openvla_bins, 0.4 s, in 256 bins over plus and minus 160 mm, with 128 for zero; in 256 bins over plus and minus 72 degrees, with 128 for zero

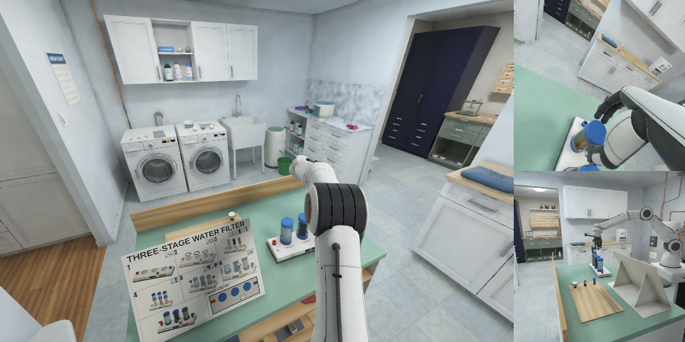R 306 192 949, -1 87 49, 99 -7 14, 62, tips 21 25 177, 34 108 178, 9 109 178, -14 57 93, -30 56 85. Base. Camera 1644, 0 -88 -48

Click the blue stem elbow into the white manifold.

128 112 118 128 128 128 116 128 128 128 128 128 128 128 128 128 128 128 128 128 128 128 128 128 128
